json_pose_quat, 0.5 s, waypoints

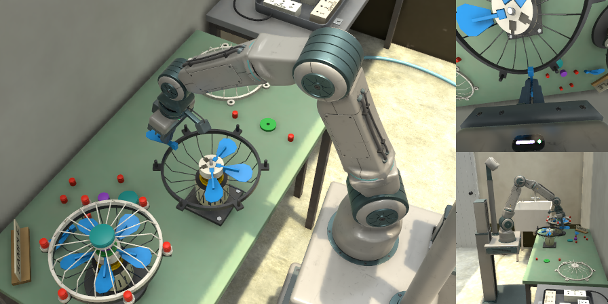R 562 -11 192, 25 -5 -97, 22 98 0, 3. Base. Camera 97 746 1199, 24 -59 -77, -93 -37 0
{"arm": {"position": [0.562, -0.011, 0.192], "rotation": [0.128, 0.109, 0.986, -0.012], "gripper": 0.003}, "base": [0.000, 0.000, 0.000]}

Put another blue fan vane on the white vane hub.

{"arm": {"position": [0.480, -0.020, 0.188], "rotation": [0.129, 0.214, 0.968, -0.024], "gripper": 0.001}}
